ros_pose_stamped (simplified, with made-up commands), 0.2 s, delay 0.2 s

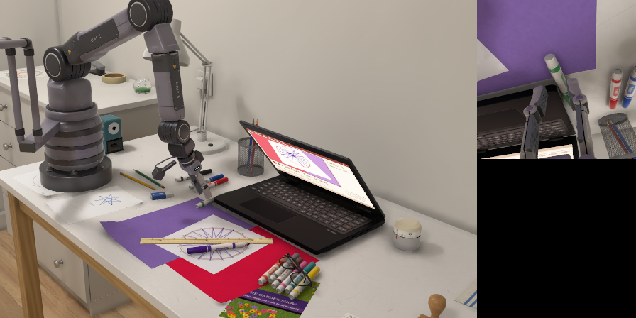R 386 -156 798, 31 30 -90, -71 71 -1, 24. Camera 556 -1588 1432, -5 93 -35, 100 6 2
pose: {position: {x: 0.3865, y: -0.1562, z: 0.7976}, orientation: {x: -0.374, y: 0.901, z: 0.080, w: 0.205}}
gripper: {position: 0.0240}

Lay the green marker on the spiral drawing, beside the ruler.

pose: {position: {x: 0.3866, y: -0.1545, z: 0.7741}, orientation: {x: -0.405, y: 0.887, z: 0.087, w: 0.202}}
